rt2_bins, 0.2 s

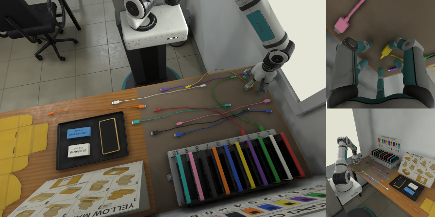R 453 513 844, -4 11 -99, -100 -5 4, 73, tips 0 -45 146, 42 -13 146, 26 36 146, -27 36 146, -42 -14 147. Base. Camera 808 -36 1599, -38 6 -92, 20 98 -2

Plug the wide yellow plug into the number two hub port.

0 128 128 126 128 128 128 135 128 128 128 128 128 128 128 128 128 128 128 128 128 128 128 128 128 128
